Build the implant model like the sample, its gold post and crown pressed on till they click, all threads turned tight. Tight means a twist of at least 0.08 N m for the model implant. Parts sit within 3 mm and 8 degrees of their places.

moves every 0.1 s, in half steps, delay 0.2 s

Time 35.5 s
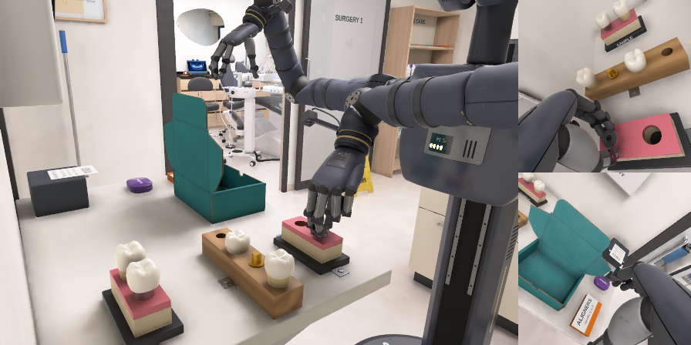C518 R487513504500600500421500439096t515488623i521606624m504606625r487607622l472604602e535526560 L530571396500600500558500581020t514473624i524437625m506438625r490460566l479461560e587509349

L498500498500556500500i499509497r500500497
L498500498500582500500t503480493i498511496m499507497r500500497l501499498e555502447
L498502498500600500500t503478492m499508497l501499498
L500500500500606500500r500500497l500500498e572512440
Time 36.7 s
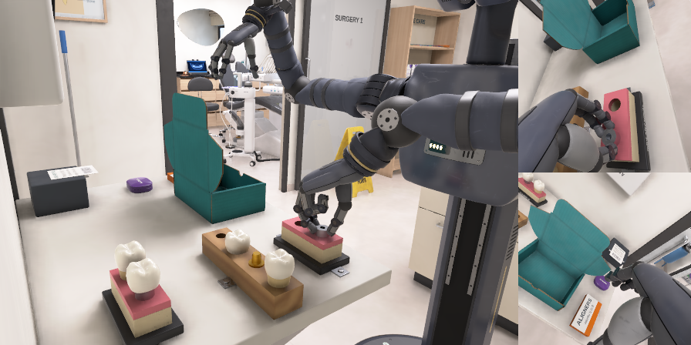C518 R487513504500600500421500439096t515488623i521606624m504606625r487607622l472604602e535526560 L530572396500600500579499438015t514469624i524437625m506440624r490459557l479459552e609515330

L502500502500588502500
L502500502500598500500i497513496r500498499e442536536
L502500502500604500500
L504500501500606500500
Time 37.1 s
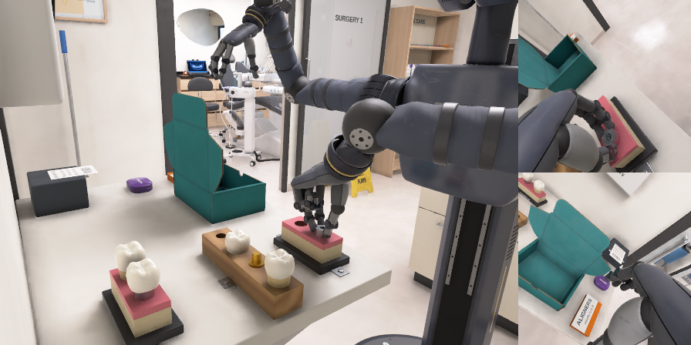C518 R487513504500600500421500439096t515488623i521606624m504606625r487607622l472604602e535526560 L530572396500600500536500407015t514468624i524437625m506439624r490459556l478458551e604524333

L504500501500596500500e433502563
L504500501498576500500
L504500501498550502500t502488497i499507498m500504499
L502500498498526502500t500499500i500501500m500501500
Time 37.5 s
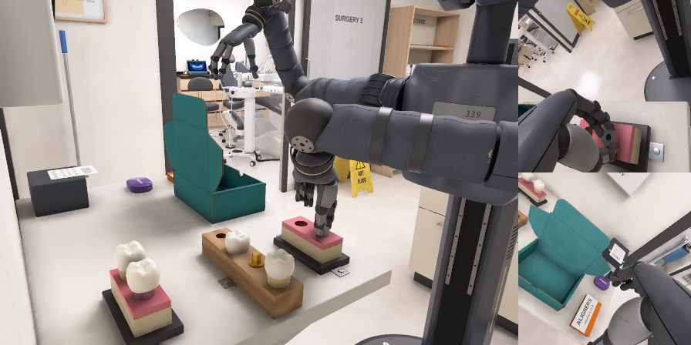C518 R487513504500600500421500439096t515488623i521606624m504606625r487607622l472604602e535526560 L530572397500600501462501407015t514469624i523438625m506440624r490457556l478458551e589527345

L502500498t500501500i500498500m500498500
L502500498498498500500t500502500i500497500m500497500
L502500498498486500500t500502500i500496500m500495500
L500500498498468500500t501504499i500495500m500494500r500501502l500501501
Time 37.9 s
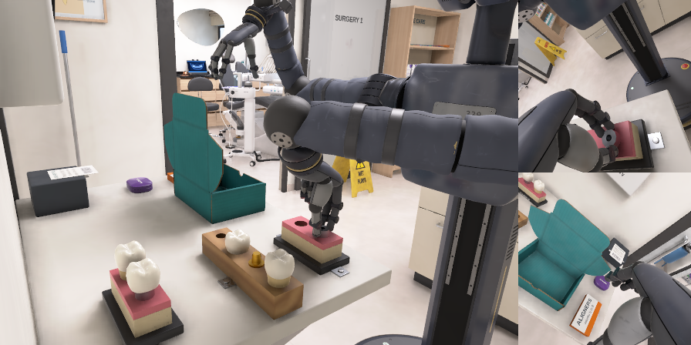C518 R487513504500600500421500439096t515488623i521606624m504606625r487607622l472604602e535526560 L530572397500600501441500419019t514472625i523437625m506439625r490457556l478458551e585527350

L500500498500444500500m500495500r500502504l500502504e541498457
L500500498500418500500t501503500m501496501r500501503l500501503
L500500498500402500500r500501506l501501505e571490434
L500500498500396502500r500501505
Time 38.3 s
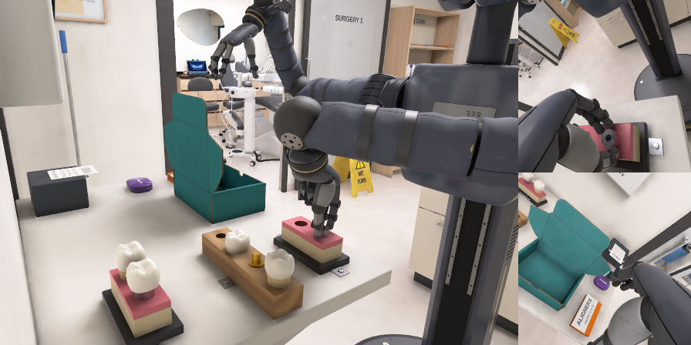C518 R487513504500600500421500439096t515488623i521606624m504606625r487607622l472604602e535526560 L530572397500600500469500405028t514475624i523432625m506433625r490459558l478460553e592527342

L500498498502398502500i501500500r500500504l500500503e570466450
L500498500502406502500r500500502l500500502
L500498500502414500500r500500502l500500502e540430483
L500498500502424500500l501501502
